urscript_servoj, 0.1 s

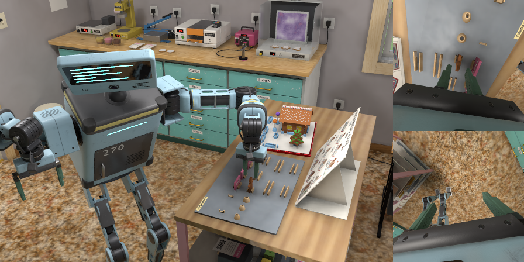R joints 34 115 16 127 124 -93 40, 328 -375 261, 0 0 -100, 0 -100 0, 110. L joints 113 64 -82 105 -91 95 -18, 488 361 96, 0 0 -100, -85 -52 0, 32. Torso joints 398. Base. Camera 1457 -499 1012, -74 47 -49, 56 83 -4
servoj([0.6002, 2.0023, 0.2823, 2.2119, 2.1559, -1.6158, 0.6906]) # right
rq_move(0) # right
servoj([1.9717, 1.1171, -1.4264, 1.8339, -1.5865, 1.6553, -0.3064]) # left
rq_move(180) # left
set_torso([0.398])
set_base([0.000, 0.000, 0.0000])

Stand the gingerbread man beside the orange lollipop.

servoj([1.9374, 1.1179, -1.4366, 1.8322, -1.6125, 1.6183, -0.3100]) # left
set_base([0.000, 0.000, 0.0001])
